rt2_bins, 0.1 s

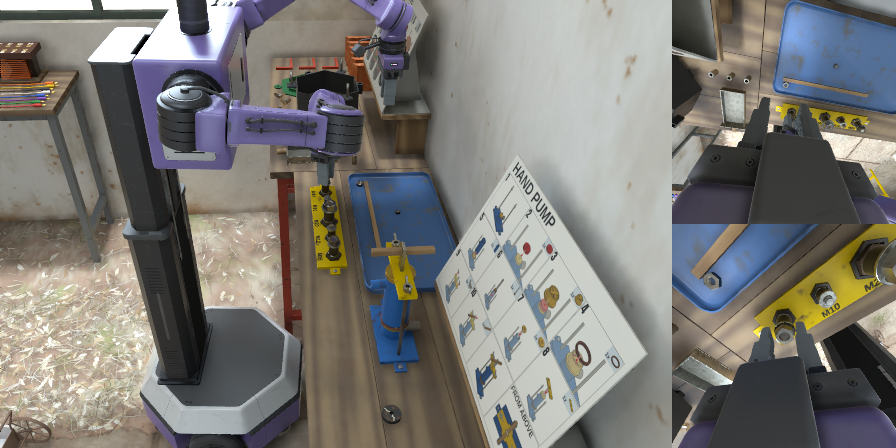R 327 113 64, 0 0 -100, -36 -93 0, 31. L 486 187 270, 0 0 -100, 9 -100 0, 36. Base. Camera 338 -1198 931, 1 79 -62, 100 0 2

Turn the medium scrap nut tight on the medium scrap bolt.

0 128 128 128 129 129 171 171 128 128 128 128 128 128 156 128 128 128
